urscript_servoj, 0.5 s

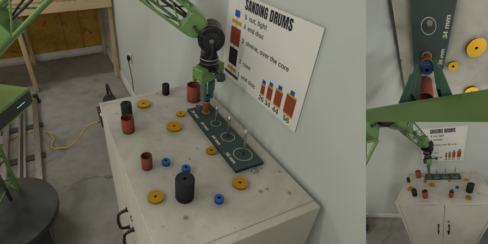R joints -10 46 80 0 54 -132, 973 168 69, 0 0 -100, -61 -79 0, 26. Torso joints 618. Base. Camera 1069 -783 656, -15 79 -59, 98 20 1
servoj([-0.1816, 0.8035, 1.3973, 0.0003, 0.9405, -2.3027])
rq_move(191)
set_torso([0.618])
set_base([0.000, 0.000, 0.0000])

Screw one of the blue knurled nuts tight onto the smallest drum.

servoj([-0.1817, 0.8035, 1.3977, -0.0001, 0.9395, -1.5387])
rq_move(215)
